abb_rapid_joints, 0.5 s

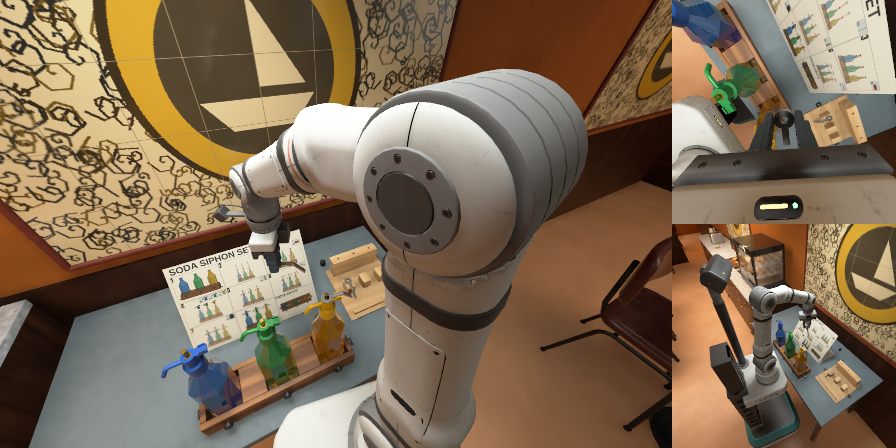R joints -24 2 119 -1 59 -51, 421 156 1125, 1 -1 -100, 96 -26 1, 27. Torso joints 538. Base. Camera 5 126 1578, 73 -21 -65, -28 -96 0
MoveAbsJ [-23.7,2.5,118.5,-0.6,58.6,-50.8], vmax, fine, tool0;
g_MoveTo 26.9;
Set_torso [537.7];
Set_base [0.0,0.0,0.0];

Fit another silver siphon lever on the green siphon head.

MoveAbsJ [-36.3,-4.5,127.6,-0.4,56.6,-55.1], vmax, fine, tool0;
g_MoveTo 17.9;
Set_base [-0.1,0.0,0.0];
